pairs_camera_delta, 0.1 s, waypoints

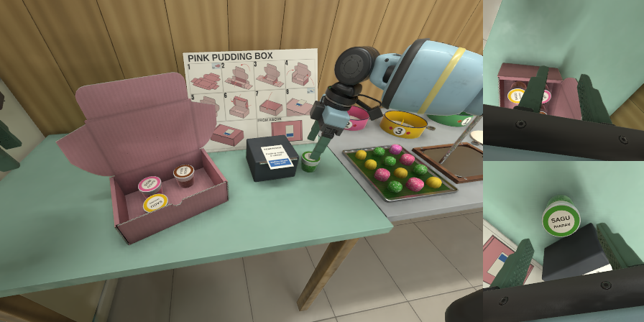R 197 -44 547, -20 73 65, -18 63 -76, 80. L -359 -14 307, -11 61 78, -48 -72 49, 38. Base. Head -16 40. Camera 403, 0 -76 -64

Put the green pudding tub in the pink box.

R: position x=+0 y=+0 z=+0 rotation rx=+0.0 ry=+0.4 rz=+0.2 | L: position x=+0 y=+0 z=+1 rotation rx=+0.1 ry=-0.2 rz=-0.1 | base forward=+0 left=+0 turn_left=+0.0 | head pan=+0.1 tilt=+0.0
